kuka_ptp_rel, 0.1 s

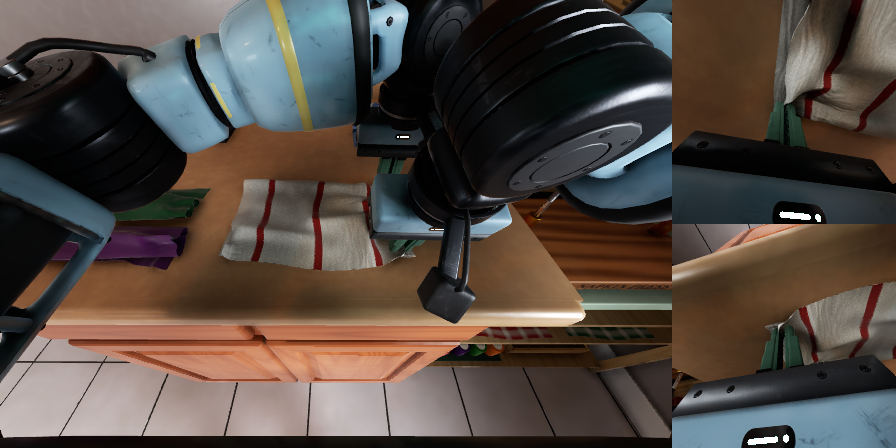R joints 141 31 -81 129 93 -96 99, 415 -87 916, 31 3 -95, 0 100 3, 5. L joints 138 -4 -83 69 93 -99 72, 539 -84 914, 10 1 -100, 2 100 1, 3. Torso joints 259. Base. Head 0 49. Camera 235 0 1157, 66 0 -75, 0 -100 0

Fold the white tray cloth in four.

R: PTP_REL {A1 0.26, A2 0.06, A3 0.30, A4 -0.03, A5 0.22, A6 -0.11, A7 0.00}
R: GRIP(8.4)
L: GRIP(5.7)
